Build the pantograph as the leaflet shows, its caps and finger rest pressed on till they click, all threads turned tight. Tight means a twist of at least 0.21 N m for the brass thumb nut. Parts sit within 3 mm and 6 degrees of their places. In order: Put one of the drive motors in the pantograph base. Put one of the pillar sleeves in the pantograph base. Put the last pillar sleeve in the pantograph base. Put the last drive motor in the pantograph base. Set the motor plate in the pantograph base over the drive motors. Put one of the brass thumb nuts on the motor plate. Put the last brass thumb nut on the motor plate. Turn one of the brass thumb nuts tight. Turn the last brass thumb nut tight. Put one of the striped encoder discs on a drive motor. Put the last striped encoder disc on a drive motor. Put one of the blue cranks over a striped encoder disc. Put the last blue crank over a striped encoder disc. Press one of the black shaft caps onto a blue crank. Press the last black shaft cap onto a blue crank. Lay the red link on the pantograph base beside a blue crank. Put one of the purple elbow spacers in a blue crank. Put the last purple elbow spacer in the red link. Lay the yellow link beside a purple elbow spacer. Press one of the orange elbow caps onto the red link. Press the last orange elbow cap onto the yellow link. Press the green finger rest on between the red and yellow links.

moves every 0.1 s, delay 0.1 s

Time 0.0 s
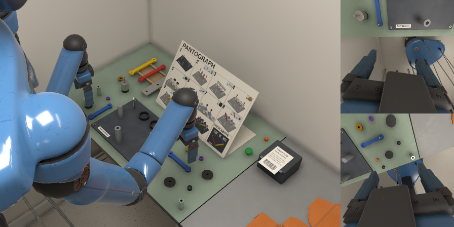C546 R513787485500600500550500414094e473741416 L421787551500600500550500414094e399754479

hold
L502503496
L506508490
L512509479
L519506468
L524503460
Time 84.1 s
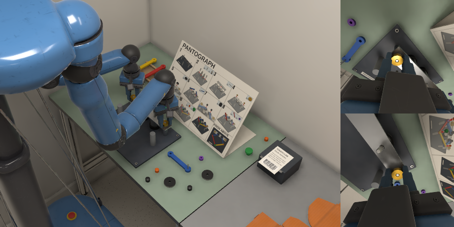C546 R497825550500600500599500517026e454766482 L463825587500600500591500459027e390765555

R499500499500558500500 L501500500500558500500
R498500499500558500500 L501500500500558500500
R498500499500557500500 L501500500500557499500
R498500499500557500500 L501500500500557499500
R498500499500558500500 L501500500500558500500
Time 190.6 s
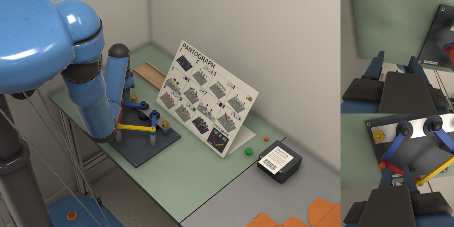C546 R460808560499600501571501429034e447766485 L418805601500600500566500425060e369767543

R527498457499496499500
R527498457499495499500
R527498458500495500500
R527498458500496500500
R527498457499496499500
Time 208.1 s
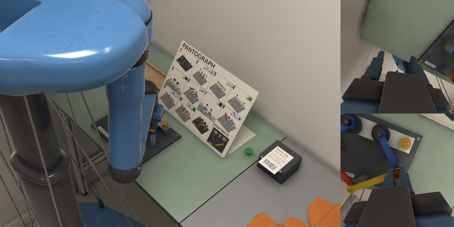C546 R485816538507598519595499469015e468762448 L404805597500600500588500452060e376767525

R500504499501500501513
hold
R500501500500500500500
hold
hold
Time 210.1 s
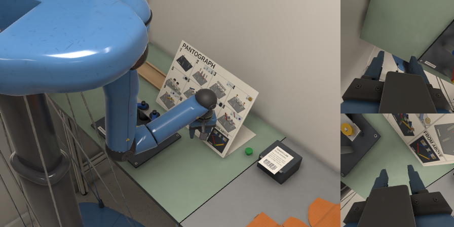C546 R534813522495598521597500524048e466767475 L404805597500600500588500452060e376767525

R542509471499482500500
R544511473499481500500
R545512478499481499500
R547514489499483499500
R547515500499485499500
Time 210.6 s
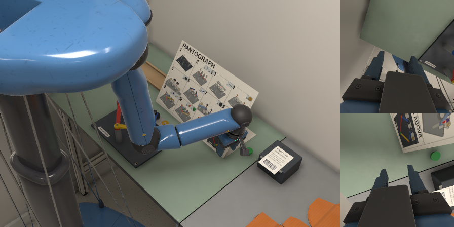C546 R558819509488598518583500555048e487766481 L404805597500600500588500452060e376767525

R540515514500489500500
R532514524500494500500
R524511526499497499500
R518509522499498499500
R515509520500498499500 L499500500
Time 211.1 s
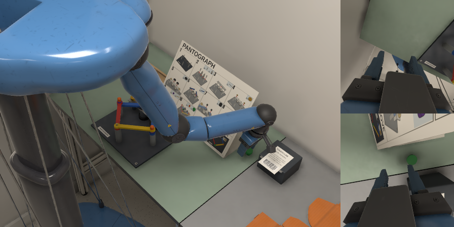C546 R575827519486598515576501566048e507760488 L404805597500600500588500452060e376767525

R513508519
R509507515
R506506510
hold
R500500501
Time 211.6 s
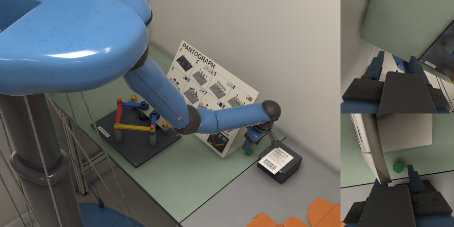C546 R580830526486598516575500566048e514757492 L404805597500600500588500452060e376767525

hold
R500500500
hold
hold
R500505500
R500511499500499500500
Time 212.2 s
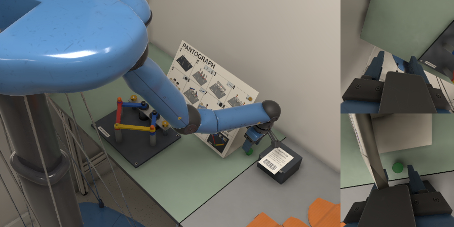C546 R580831526486598516575500566048e514757492 L404805597500600500588500452060e376767525

R501516499
R501519499
R500516500
R500510500
R500504500
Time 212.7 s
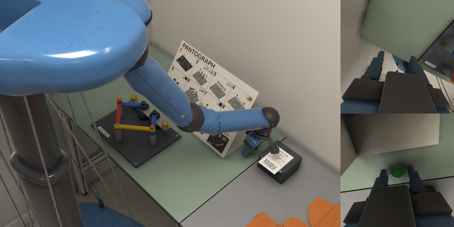C546 R580839526486598516574500567048e517755493 L404805597500600500588500452060e376767525

hold
hold
R500500500500500500460
R500500500500500500460
R500500500500500500460
hold
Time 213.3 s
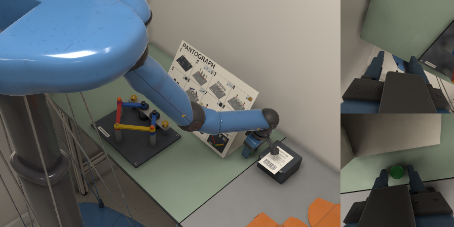C546 R580840526486598516574500567048e517755493 L404805597500600500588500452060e376767525

R500500500500500500460
R500499500500500500470
hold
hold
hold
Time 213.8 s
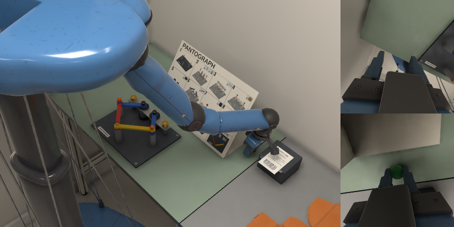C546 R580840526486598516574500567028e517755493 L404805597500600500588500452060e376767525

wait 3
R500494499
R499486496
R492478488500501500500
R483472480500502500500
R475472473500503500500
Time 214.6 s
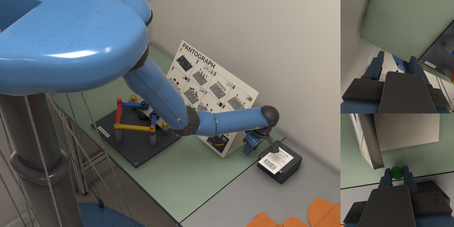C546 R575829520487598516576499565028e509760489 L404805597500600500588500452060e376767525

R469474469500504501500
R464476473500506501500
R460476481500508501500
R457478494500511501500
R454481506500513501500
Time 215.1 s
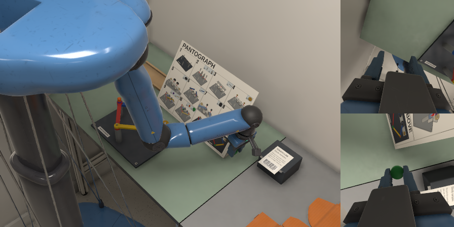C546 R554816511490598518585499552028e485767481 L404805597500600500588500452060e376767525

R454484516500514501500
R456487523500514501500
R457488527500514501500
R457489528501514501500
R456491526501514500500
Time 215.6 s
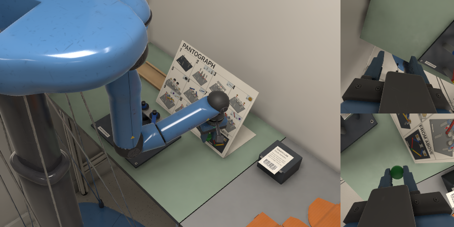C546 R532810522494598519595500530028e466767474 L403805597500600500588500452060e376767525

R454491524501514500500
R452492521501513501500
R452494519501512501500
R450497515500511501500
R449499512500509501500
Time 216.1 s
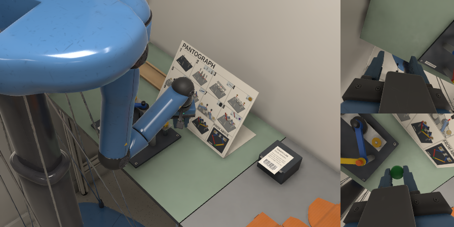C546 R503806534500598520600499505028e458764459 L403805597500600500588500452060e376767525

R449500509501508501500
R448500507501508501500
R448501507501508501500
R448501507501508501500
R449501507500507501500
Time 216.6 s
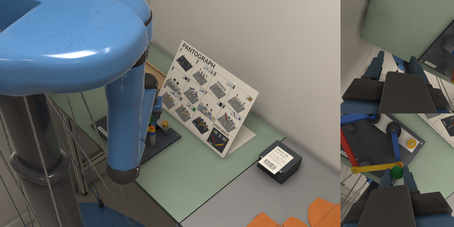C546 R475806538503598521599499489028e471762447 L403805597500600500588500452060e376767525

R451501507500507501500
R459501505500506501500
R468500504500504501500
R476501503500503501500
R481502502500503501500
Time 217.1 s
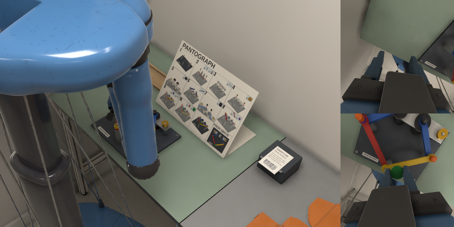C546 R457806540505598521598499481028e482764454 L404805597500600500588500452060e376767525

R483502503500503501500
R484503502
R489507501500501500500
R495509501
R499506500
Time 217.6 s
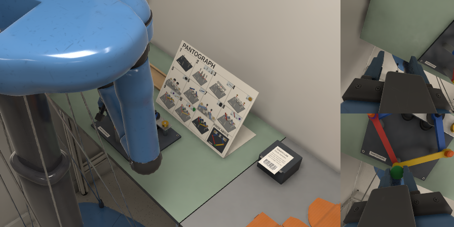C546 R451810541505598521597500477028e483765458 L403805597500600500588500452060e376767525

hold
hold
hold
R499503500
R498506500
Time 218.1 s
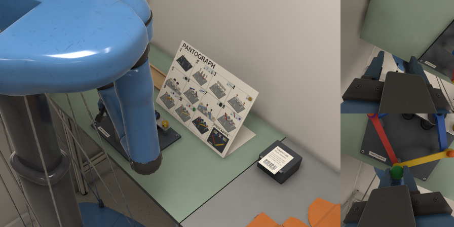C546 R451810541505598521597500477028e483765458 L404805597500600500588500452060e376767525

R498506500
R499505500
R500506500
R500506500
R500506500
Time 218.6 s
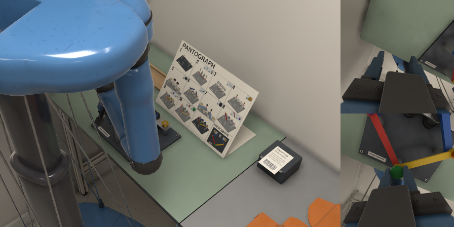C546 R450814541505598520597500477028e483765458 L404805597500600500588500452060e376767525

R500507500
R500507500
R500509499
R500509500
R500508500
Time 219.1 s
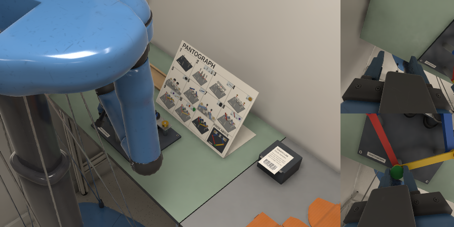C546 R450815541505597522597500477028e483764458 L404805597500600500588500452060e376767525

R500505500
R500502500
R500499500
R500497500
R500497500
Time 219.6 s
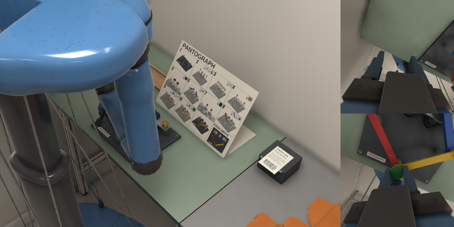C546 R450815541505598520597500477028e483765458 L403805597500600500588500452060e376768525

hold
hold
R500499500
hold
R500501500
R500503499500500500514
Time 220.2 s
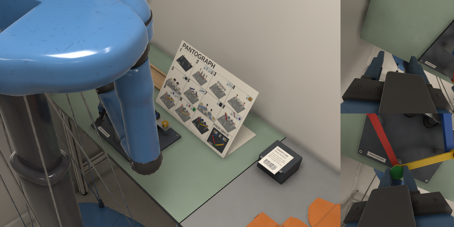C546 R450815541505598520597500477028e483765458 L404805597500600500588500452060e376767525

hold
R500501500
hold
R500499500
R500493500
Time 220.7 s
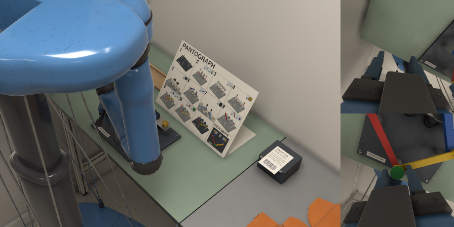C546 R450815541505598520597500477042e483765458 L404805597500600500588500452060e376767525

R501487499
R508478496499499500500
R518474492498498500518
R530481487497497501500
R541490482495497501500
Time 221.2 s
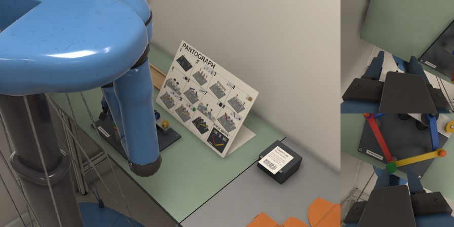C546 R458805538503598518598500480042e481764453 L403805597500600500588500452060e376767525

R546495480495496500500
R546497479495496500500
R546497480494496500500
R547497480494496500500
R546498480495496500500
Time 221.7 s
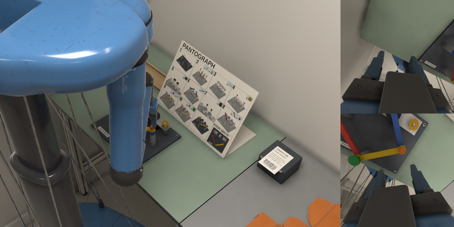C546 R484802526500600508599501488060e465761446 L403805597500600500588500452060e376767525

R544498481495496499500
R539498483495496499500
R532498486496497499500
R522499491497498499500
R513500495
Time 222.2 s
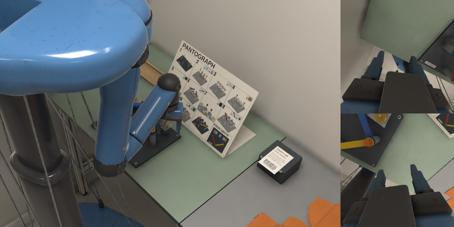C546 R502801518500600501600501494060e456763456 L404805597500600500588500452060e376767525

R507500497
R502499499499500500500
hold
R500500500
hold
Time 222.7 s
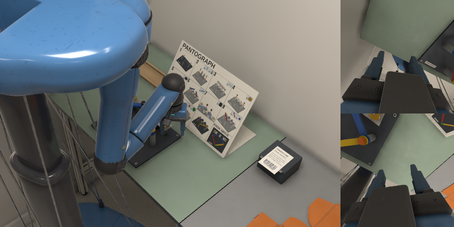C546 R504801517500600500600500494060e456763457 L403805597500600500588500452060e376767525

hold
hold
R500500500
hold
hold
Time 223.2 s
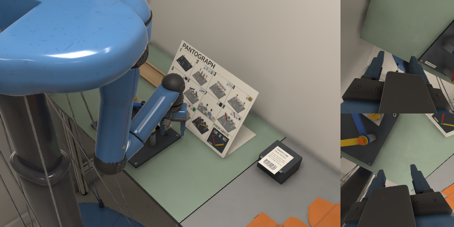C546 R504801517500600500600500494060e456763457 L403805597500600500588500452060e376767525

hold
hold
hold
hold
hold
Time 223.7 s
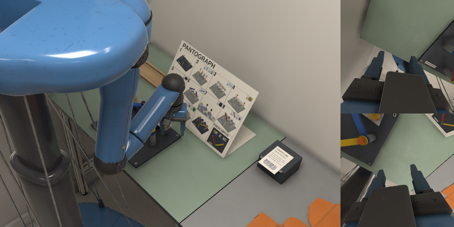C546 R504801517500600500600500494060e456763457 L403805597500600500588500452060e376767525

done
